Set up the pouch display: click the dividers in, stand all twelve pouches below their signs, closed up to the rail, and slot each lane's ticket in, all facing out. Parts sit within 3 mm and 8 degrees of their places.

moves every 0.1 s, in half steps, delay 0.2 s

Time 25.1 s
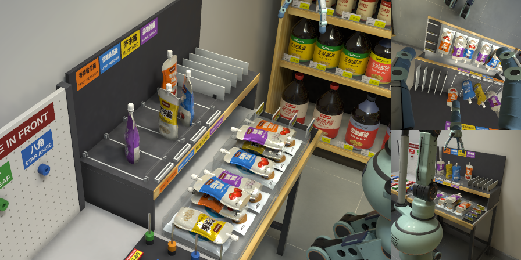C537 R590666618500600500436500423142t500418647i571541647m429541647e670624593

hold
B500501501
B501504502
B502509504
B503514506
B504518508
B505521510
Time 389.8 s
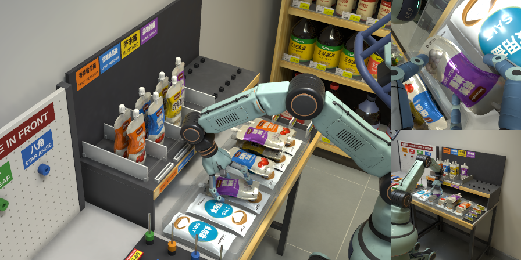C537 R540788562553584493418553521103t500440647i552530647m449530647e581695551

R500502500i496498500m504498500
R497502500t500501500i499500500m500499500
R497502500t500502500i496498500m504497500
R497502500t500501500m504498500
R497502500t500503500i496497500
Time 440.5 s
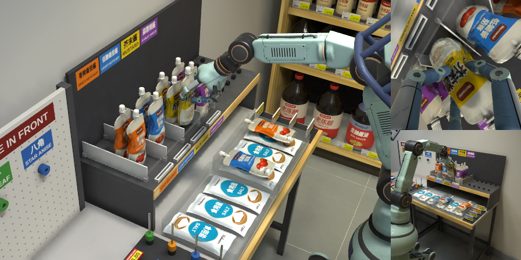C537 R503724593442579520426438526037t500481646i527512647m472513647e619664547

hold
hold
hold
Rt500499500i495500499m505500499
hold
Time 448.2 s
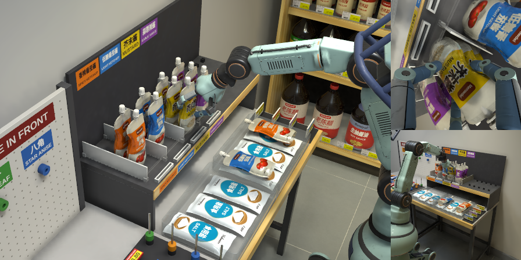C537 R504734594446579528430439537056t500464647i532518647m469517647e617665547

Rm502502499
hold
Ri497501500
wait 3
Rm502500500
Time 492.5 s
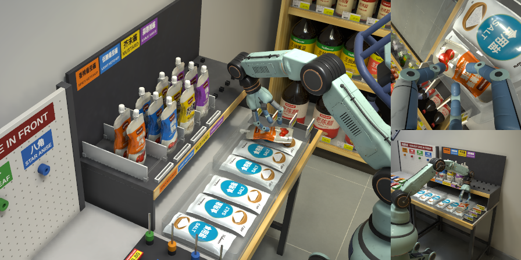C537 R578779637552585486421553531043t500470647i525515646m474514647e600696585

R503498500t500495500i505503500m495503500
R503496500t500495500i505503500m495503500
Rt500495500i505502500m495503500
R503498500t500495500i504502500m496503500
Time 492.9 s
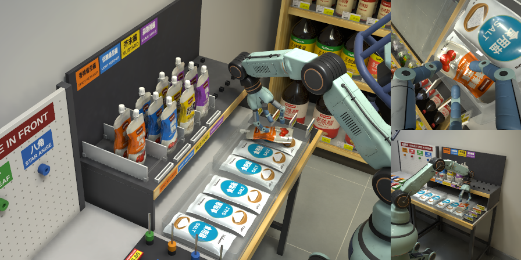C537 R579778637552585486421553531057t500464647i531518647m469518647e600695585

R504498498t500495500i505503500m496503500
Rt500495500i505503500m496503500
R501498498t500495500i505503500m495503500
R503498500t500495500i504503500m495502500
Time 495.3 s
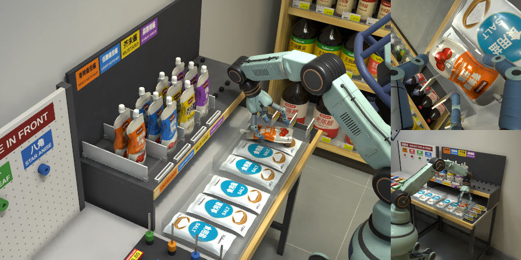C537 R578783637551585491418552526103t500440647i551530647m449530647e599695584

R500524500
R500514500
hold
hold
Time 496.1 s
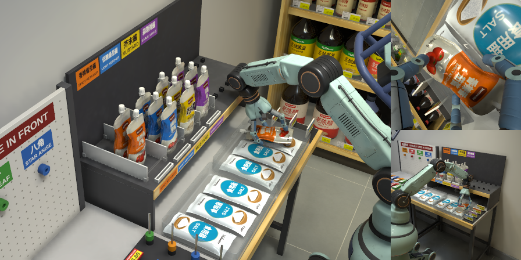C537 R578789637551586491418552526100t500442647i551529647m450529647e598698585

R497502500t500503500i495497500m504498500
R497502500t500501500i497498500m503498500
R497502500t500502500i496498500m504498500
R497502500t500503500m503498500
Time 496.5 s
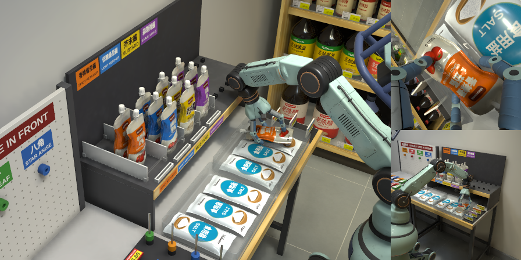C537 R577789637551586491418551526089t500447647i545526647m454526647e598698585

R497502500t500504500i496497500m504498500
R497502500t500505500m504498500
R497502500t500505500i496497500m505498500
R496502502t500505500i496498500m505498500
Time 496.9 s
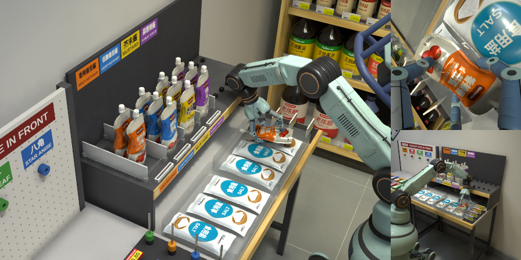C537 R577789638551585491418552526081t500450647i542524647m458524647e597699586

Rt500505500i495498500m505498500
R497502500t500505500i495498500m505498500
R497502500t500505500i495498500m505498500
R497502500t500505500i495498500
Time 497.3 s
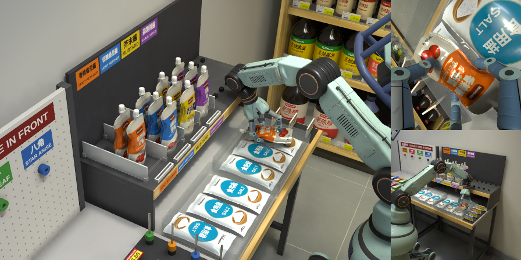C537 R576790638551585491418552526074t500454647i539522647m461522647e597700586

R497502500t500511500i495498500m505498500
R496504502i495498500
R496502502t500500499m512495499
R497496500t500497499i494498499
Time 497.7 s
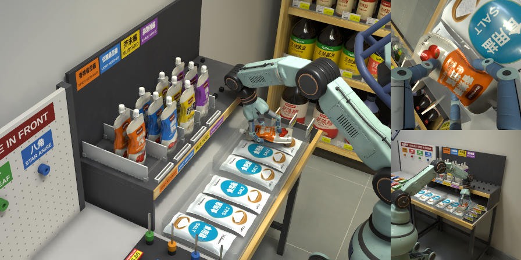C537 R576790638551585491418552526068t500458648i536520647m462520647e597700586

R500490500t500503499i495498499m503501499
R500484500t500510499i493498498m505499498
R503476500i493498498m505499498
R506468499t500506499
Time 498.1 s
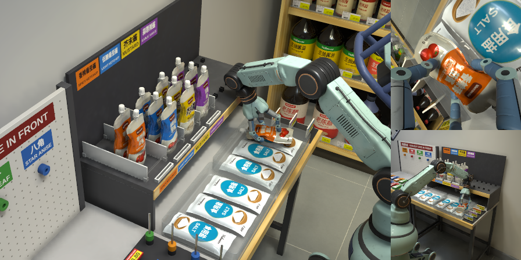C537 R576789638551585491418552526065t500458647i534518647m465519647e597700586

R508464499t500504499i493497499m507497499
R510464497i493497499
R507470497t500502500i493497499
Rt500502501i500501500m500501500
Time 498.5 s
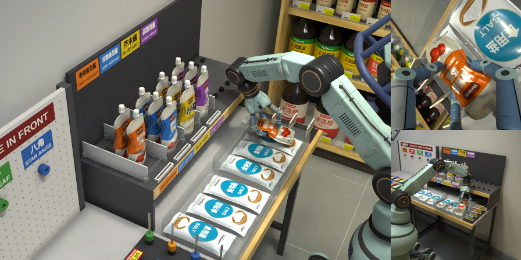C537 R577782638551586491418551526057t500467646i533518646m466518646e599697585

R500496500t500502501
Rt500503501
R500500500t500504501i499500500m501501500
Rt500501500i498499499m502500500
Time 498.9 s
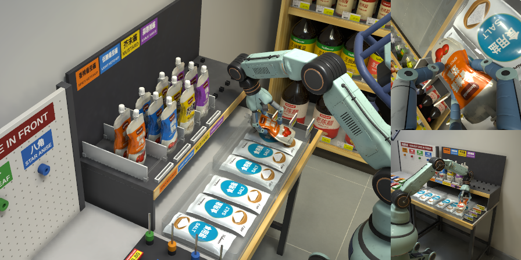C537 R578779637551586491418552526058t500469646i535520647m464520647e600694584

Rt500502500m502500500
R500498500t500502500i488494500m511494500
R500498500499500502500i489494500
Ri488494499m512493499
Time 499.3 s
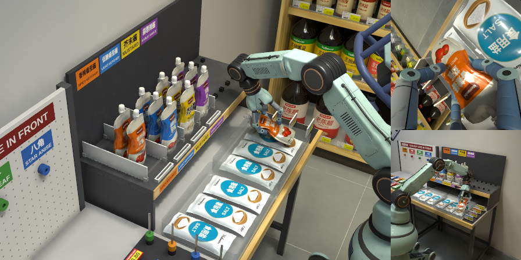C537 R578780637551585491418552526058t500472647i536520647m464521647e600695584

R500498500t500504499i494498498m505498498
Rt500500499i496499499m504499499
Rt500504499i491496497m508497498
Rt500504499i489495497m511495497
hold
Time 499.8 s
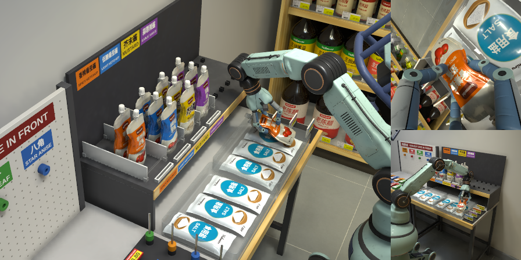C537 R578779637551586490418551525049t500475646i532517648m468517648e600694584

R500496500500500503500t500499500i495498498m505499498
R503490500501500508500t500502499i491497497m508497498
R508480499504498518500
R516468494509498536500
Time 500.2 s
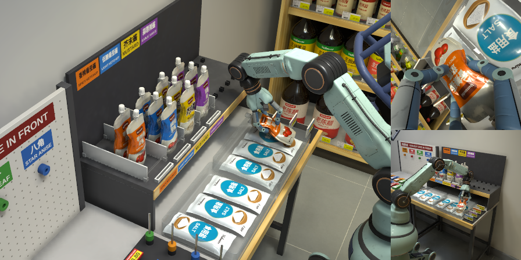C537 R578779637549587491417550526045t500478646i531516647m470516647e600694584

R522458494511498550500
R524456495512498558500t500501500
R521456495513500561500i492497498
R521450495513500561500
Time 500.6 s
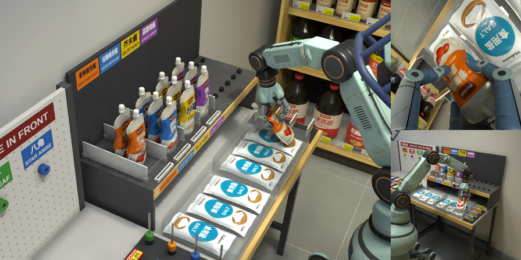C537 R581773637523597497406523526042t500480645i529515647m471515647e611680576

R519444494511500553500
R514436491510502541500
R501432481508504530500
R483436466506504519500
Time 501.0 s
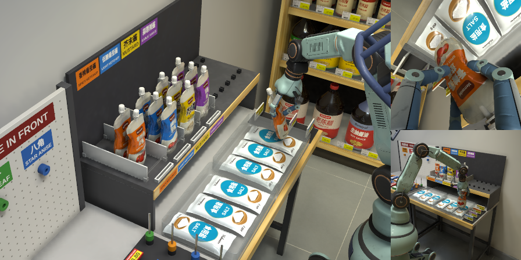C537 R583762636481598506406480526041t500480645i529514647m471515647e626665563

R465442450503504512500i492498498
R448452433501504508500
R434458420501504506500
R429464414500504503500
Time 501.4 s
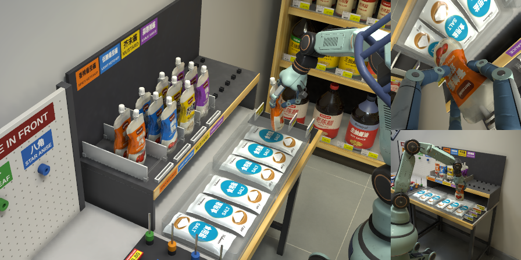C537 R578749627468594510410466528040t500480645i529514647m471514647e633660550

R427468413499504504500
R426470412501504506500
R426470412501504506500
R425468409501504506500
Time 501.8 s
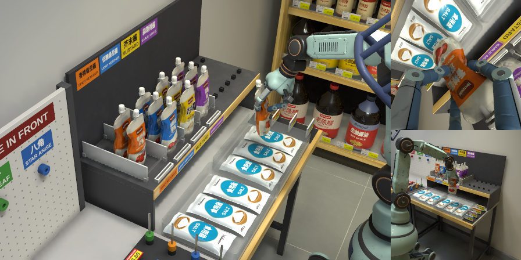C537 R565743611466593512412464531040t500480645i529514647m471514647e637657539

R427470413501502506500
R426470412501502506500
R426468412501504506500
R425468409501504506500
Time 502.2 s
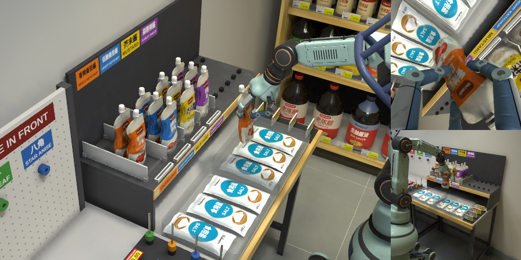C537 R547736589463592515414460533040t500480645i529514647m471514647e642656537

R425470409500504507500
R426470412498504506500
R427470413499504504500
R427470413501504506500
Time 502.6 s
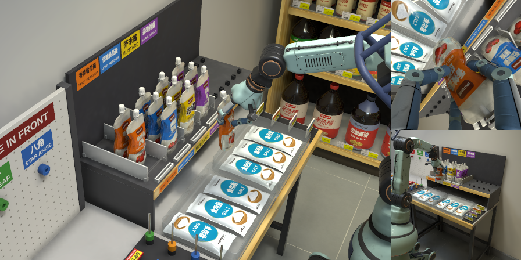C537 R531729569460590517417457535040t500480645i529514647m471514647e640656539

R426470412501504506500
R426472415501502506500
R421474421503502507500
R417478438503504510500
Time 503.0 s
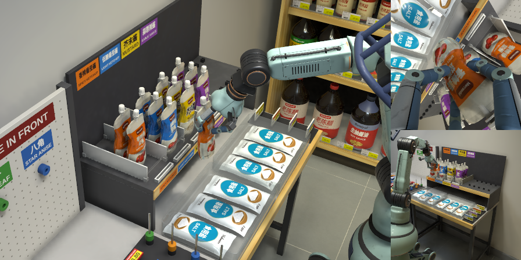C537 R518723553459589519419454538040t500480645i529514647m471514647e629659540

R416484459506504512500
R418492488507502515500
R424498509507502515500
R432502525507502515500
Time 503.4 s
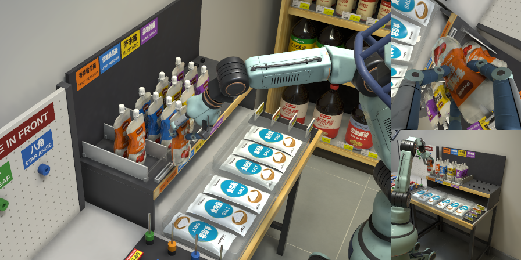C537 R498719539453585524424448538040t500480645i529514647m471514647e614664536

R447504526505500514500t500501500
R466502520
R482498512502500504500
R494498505m508498498
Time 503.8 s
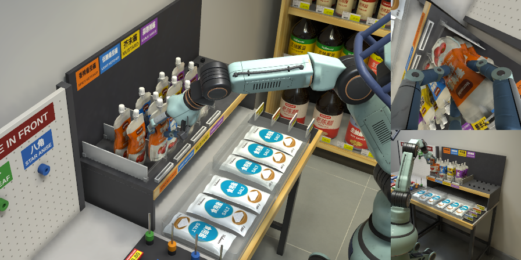C537 R484719543446580528429440537040t500480645i529514647m471514647e604670535

R499498502
Ri492498498
hold
hold
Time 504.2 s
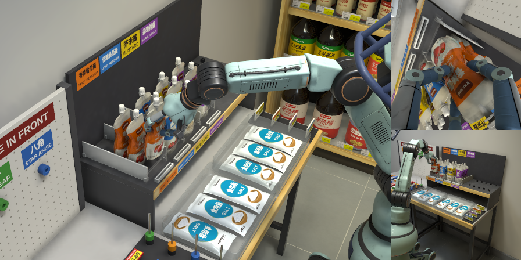C537 R482719544446579528430439537039t500480645i529513647m472513647e602671535

hold
Rt500502499
hold
hold
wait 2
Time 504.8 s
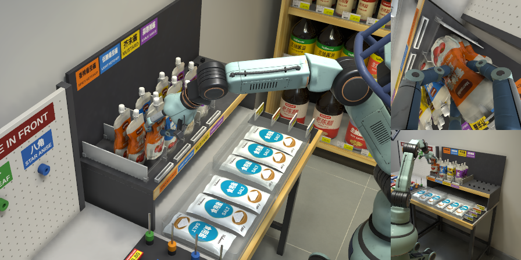C537 R482719544446579528430439536039t500480645i528513646m472513647e602671535

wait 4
R497504500
R492510501
R488520503
R486528505
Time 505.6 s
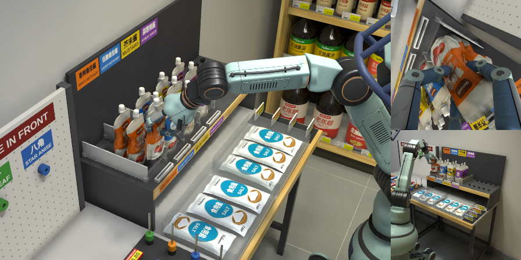C537 R482720544446579528430439536039t500480645i528513646m472513647e602671535

R489536505
R493540503
R497540500
R500536500
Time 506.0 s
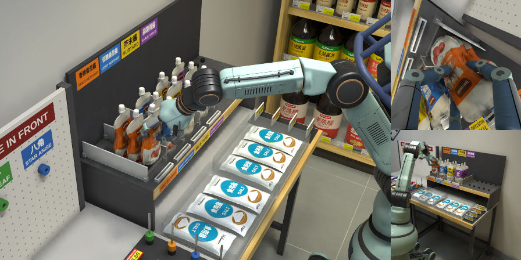C537 R479726545446579528430439536039t500480645i528513646m472513647e599673535

R503526500
R502520501
R502514501
R500510500
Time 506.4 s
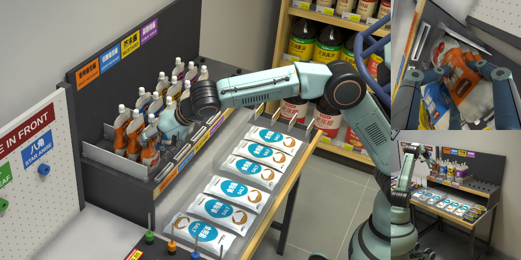C537 R479734545446579528430439536039t500480645i528513646m472513647e598674535

hold
hold
hold
hold
